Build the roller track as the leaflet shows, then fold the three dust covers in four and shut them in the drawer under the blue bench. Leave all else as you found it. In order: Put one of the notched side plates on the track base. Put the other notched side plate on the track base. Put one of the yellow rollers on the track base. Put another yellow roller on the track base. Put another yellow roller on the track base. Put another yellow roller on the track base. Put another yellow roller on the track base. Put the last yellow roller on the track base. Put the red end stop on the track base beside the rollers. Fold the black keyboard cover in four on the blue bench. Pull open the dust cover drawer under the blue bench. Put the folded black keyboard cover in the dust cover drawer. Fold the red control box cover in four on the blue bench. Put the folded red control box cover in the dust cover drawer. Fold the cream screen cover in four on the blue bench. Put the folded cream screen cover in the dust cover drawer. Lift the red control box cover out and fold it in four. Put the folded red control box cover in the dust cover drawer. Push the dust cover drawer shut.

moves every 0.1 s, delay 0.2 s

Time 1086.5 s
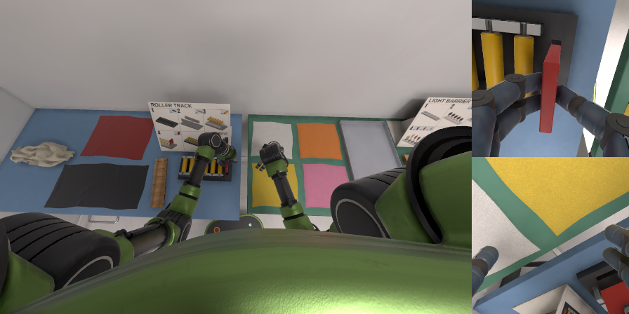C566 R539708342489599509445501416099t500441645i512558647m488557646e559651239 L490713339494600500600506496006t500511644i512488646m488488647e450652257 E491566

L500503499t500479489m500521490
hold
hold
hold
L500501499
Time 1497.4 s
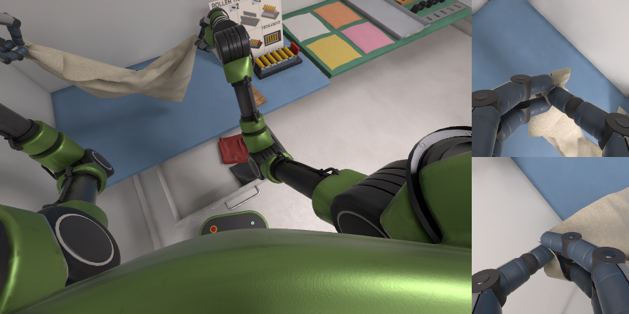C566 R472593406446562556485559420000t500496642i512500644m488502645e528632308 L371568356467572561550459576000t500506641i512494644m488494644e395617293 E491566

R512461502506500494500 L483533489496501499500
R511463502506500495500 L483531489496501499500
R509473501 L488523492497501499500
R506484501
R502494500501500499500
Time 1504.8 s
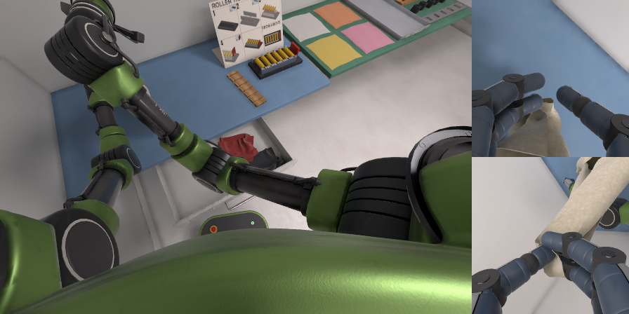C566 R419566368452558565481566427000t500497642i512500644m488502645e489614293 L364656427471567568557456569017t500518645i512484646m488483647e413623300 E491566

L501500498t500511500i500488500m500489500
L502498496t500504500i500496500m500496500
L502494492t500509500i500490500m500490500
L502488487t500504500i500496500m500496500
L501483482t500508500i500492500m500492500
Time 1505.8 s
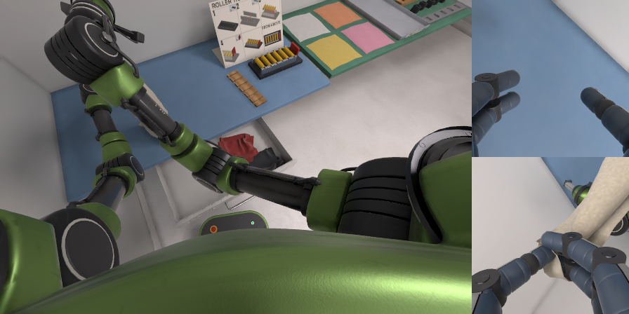C566 R419566368452558565481566427000t500497642i512500644m488502645e489614293 L365651420471567568557456569059t500539645i512463646m488463647e414628295 E491566

L504480460500503503500t500504500i500496500m500496500
L504482453500505504500t500503500i500496500m500496500
L505484448499506505500
L506484446499507505500t500503500i500497500m500497500
L506484445499507506500t500502500
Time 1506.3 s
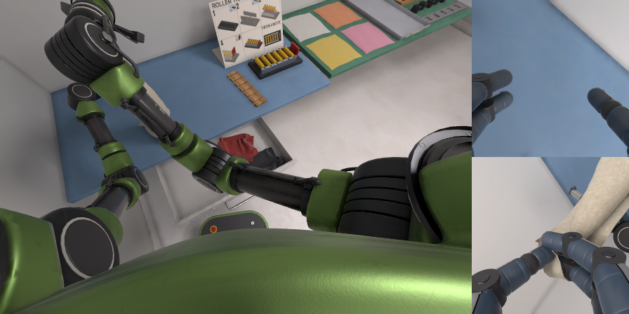C566 R419566368452559565481565427000t500497642i512500644m488502645e489614293 L365643407470566569560457567071t500545645i512456646m488456647e417635286 E491566

L507484445499507506500t500502500i500498500m500498500
L507485444499507506500
L507485444499507505500t500502500i500498500m500498500
L511486446499507505500
L517488448499507506500
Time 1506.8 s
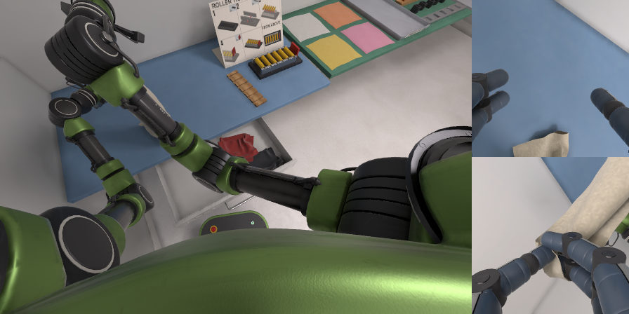C566 R419566368452559565481566427000t500497642i512500644m488502645e489614293 L367637386472565571569463562077t500548645i512453646m488453647e420642274 E491566

L524491451499506507500
L532494454500506507500
L536495456500506507500
L539496457500506507500
L539496457500506508500
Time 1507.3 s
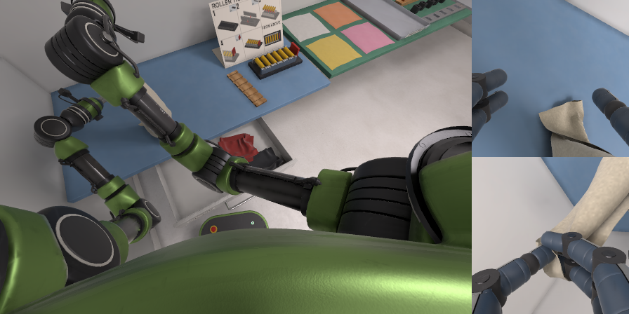C566 R419566368452559565481566427000t500497642i512500644m488502645e489614293 L373633367472563572577469556080t500549645i512452646m488452647e426648262 E491566

L540497457500506508500
L540497457500506508500
L540497457500505507500
L540497458500505507500
L540497461500505507500
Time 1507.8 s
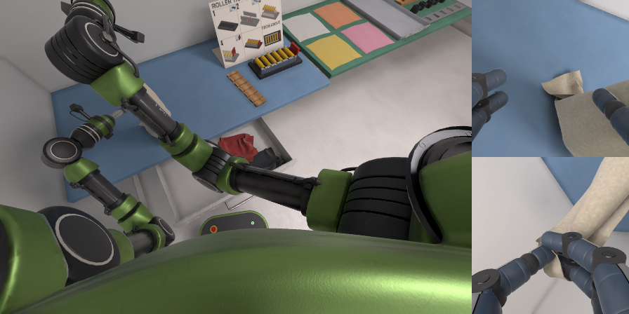C566 R419566368452559565481566427000t500497642i512500644m488502645e489614294 L388632350472560575584477550080t500549645i512452646m488452647e439652249 E491566

L540498470500505508500
L540499481500504508500
R501499499 L540501495500502508500
L541502506499501507500
L542503514499500507500
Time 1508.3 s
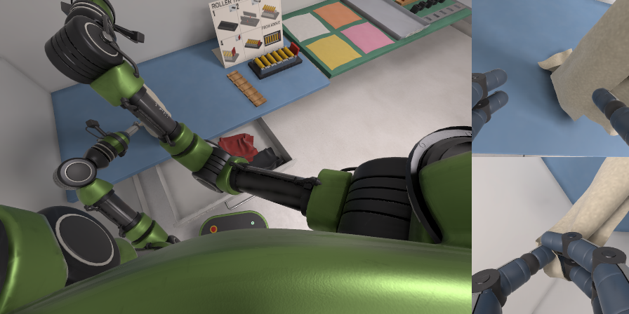C566 R419566368452558565481566427000t500497642i512500644m488502645e488614294 L403631337470557576588486545080t500549645i512452646m488452647e452652235 E491566

L542503517500500508500
L542504518500500508500
L540503517500500508500
L530502512
hold
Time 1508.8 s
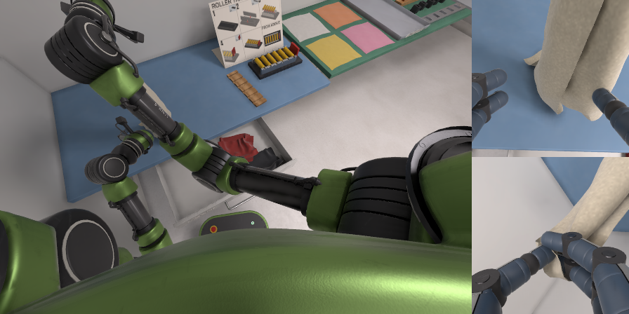C566 R419566368452559565481566427000t500497642i512500644m488502645e488614294 L419633342465555576589496545080t500549645i512452646m488452647e453651226 E491566

hold
hold
hold
hold
hold
hold
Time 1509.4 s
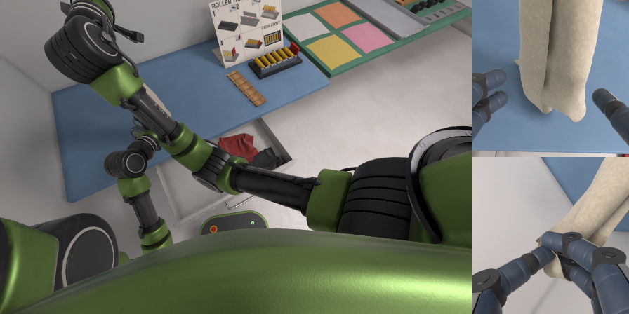C566 R419566368452558565481566427000t500497642i512500644m488502645e488614294 L426634345462553576589500545080t500549645i512452646m488452647e450651225 E491566

L501500500
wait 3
L501499499
R501498500 L501500499
R499497505 L503502499
R496495511 L506504500
R494494516 L508506500
R493493519 L509507501
R493493519 L509507501
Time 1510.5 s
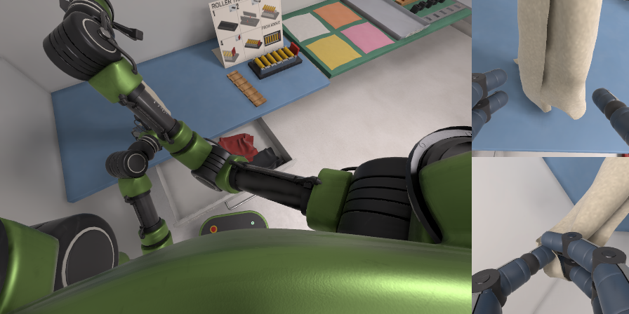C566 R416566366451559565481565427000t500497642i512500644m488502645e486613291 L425635341462553576589500545080t500549645i512452646m488452647e450651220 E491566

R493493519 L509507501i500501500
R493493519 L509508502t500496500i500503500m500503500
R494493518 L509510504500499500500t500497500
R494494517 L509511505500498500500t500492500i500506500m500505500
R494495516 L509512506500497500500t500498500i500503500m500503500
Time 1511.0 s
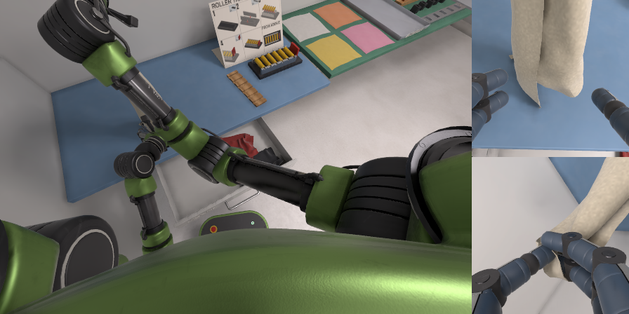C566 R415563378452559565481565427000t500497642i512500644m488502645e487608299 L429638346462553576589500545077t500547645i512454646m488453647e450650222 E491566

R495496515 L509512506t500496500i500504500m500503500
R495496514 L509512507500498500500t500499500i500501500m500502500
R495496513 L509512507500498500500t500496500i500503500m500502500
R495497513 L508512507500497500500t500499500i500502500m500503500
R495497513 L508512506t500496500i500503500
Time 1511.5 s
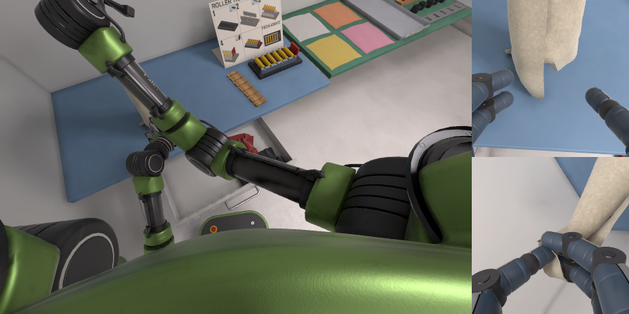C566 R412562385452559565481565427000t500497642i512500644m488502645e486603302 L432643349460553574588500548067t500542645i512458646m488458647e448650221 E491566

R495497513 L508511506501498500500t500501500i500501500
R497497509 L506508504t500501500
hold
L502501500500499501500
hold
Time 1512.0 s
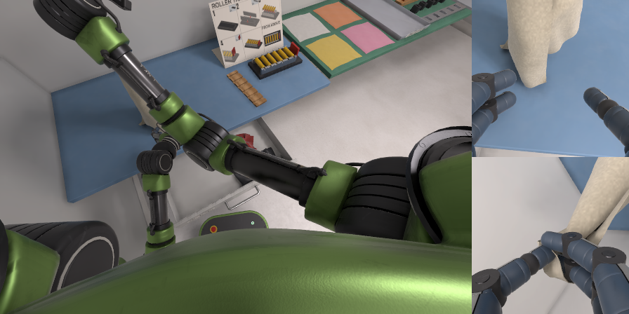C566 R409561390452559565481565427000t500497642i512500644m488502645e485599305 L435647351458553574587500550064t500541645i512460646m488460647e447650221 E491566

hold
L502499499500500500500
hold
hold
hold
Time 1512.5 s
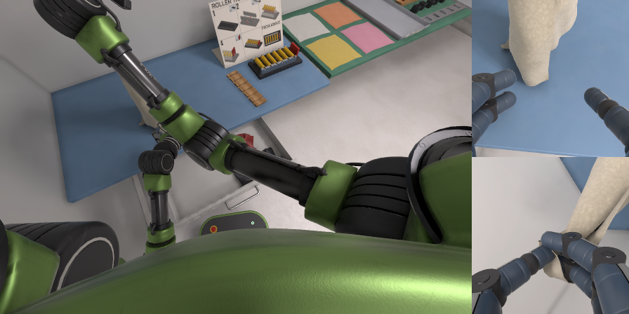C566 R409561390452558565481566427000t500497642i512500644m488502645e485599305 L435648351457553573586500551064t500541645i512460646m488460647e447650221 E491566

hold
hold
hold
hold
hold
hold
